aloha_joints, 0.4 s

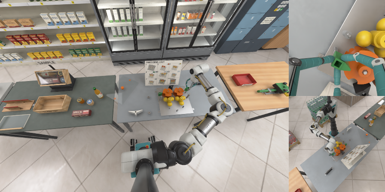R joints 99 64 -97 75 93 -91 -77, 594 -571 121, -1 0 -100, 5 100 0, 19, tips 0 -12 199, 14 9 199, -15 10 199. Torso joints 363. Base. Camera 69 -21 1011, 48 -6 -88, -12 -99 -1
[1.736, 1.120, -1.701, 1.312, 1.626, -1.580, -1.336, 0.11, 0.000, -0.012, 0.199, 0.014, 0.009, 0.199, -0.015, 0.010, 0.199, 0.363, 0.000, 0.000, 0.000]

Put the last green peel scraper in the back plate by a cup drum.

[1.718, 1.123, -1.703, 1.316, 1.618, -1.561, -1.337, 0.02, 0.000, -0.004, 0.196, -0.007, 0.002, 0.191, 0.007, 0.001, 0.191, 0.364, 0.000, 0.000, 0.000]
